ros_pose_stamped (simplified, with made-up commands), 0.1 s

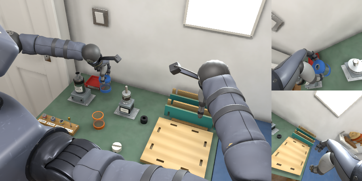R 474 -384 328, 0 0 -100, 100 -1 0, 56, tips 15 12 124, 24 83 125, 6 82 125, -10 40 66, -21 39 60. L 618 109 167, 0 0 -100, -94 -35 0, 47, tips 16 -15 124, 23 -77 125, 6 -77 125, -11 -43 56, -22 -42 51. Base. Camera -116 -455 849, 68 37 -64, 49 -87 2
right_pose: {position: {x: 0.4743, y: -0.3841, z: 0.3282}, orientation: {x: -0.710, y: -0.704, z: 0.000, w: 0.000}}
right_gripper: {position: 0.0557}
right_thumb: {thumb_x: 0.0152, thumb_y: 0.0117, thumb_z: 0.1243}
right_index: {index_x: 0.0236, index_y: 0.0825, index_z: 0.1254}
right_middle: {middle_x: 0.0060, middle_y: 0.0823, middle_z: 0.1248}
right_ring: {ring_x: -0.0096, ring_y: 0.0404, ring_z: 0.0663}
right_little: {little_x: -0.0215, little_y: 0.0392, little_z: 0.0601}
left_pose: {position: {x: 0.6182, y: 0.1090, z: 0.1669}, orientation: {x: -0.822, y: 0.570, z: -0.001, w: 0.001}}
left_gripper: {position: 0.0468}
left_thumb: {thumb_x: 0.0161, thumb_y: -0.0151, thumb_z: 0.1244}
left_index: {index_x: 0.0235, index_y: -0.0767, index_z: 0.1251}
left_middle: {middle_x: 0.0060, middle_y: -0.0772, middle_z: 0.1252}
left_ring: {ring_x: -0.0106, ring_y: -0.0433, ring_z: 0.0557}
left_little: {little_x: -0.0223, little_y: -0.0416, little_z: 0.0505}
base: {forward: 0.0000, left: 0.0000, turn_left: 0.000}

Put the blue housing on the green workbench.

right_pose: {position: {x: 0.4743, y: -0.3846, z: 0.3287}, orientation: {x: -0.710, y: -0.704, z: 0.000, w: 0.000}}
right_thumb: {thumb_x: 0.0153, thumb_y: 0.0114, thumb_z: 0.1243}
right_index: {index_x: 0.0238, index_y: 0.0825, index_z: 0.1247}
right_middle: {middle_x: 0.0060, middle_y: 0.0825, middle_z: 0.1249}
right_ring: {ring_x: -0.0096, ring_y: 0.0404, ring_z: 0.0664}
right_little: {little_x: -0.0213, little_y: 0.0392, little_z: 0.0602}
left_pose: {position: {x: 0.6037, y: 0.1242, z: 0.1258}, orientation: {x: -0.780, y: 0.626, z: -0.001, w: 0.001}}
left_gripper: {position: 0.0318}
left_thumb: {thumb_x: 0.0171, thumb_y: -0.0380, thumb_z: 0.1203}
left_index: {index_x: 0.0218, index_y: -0.0665, index_z: 0.1233}
left_middle: {middle_x: 0.0061, middle_y: -0.0671, middle_z: 0.1231}
left_ring: {ring_x: -0.0107, ring_y: -0.0435, ring_z: 0.0554}
left_little: {little_x: -0.0216, little_y: -0.0414, little_z: 0.0511}
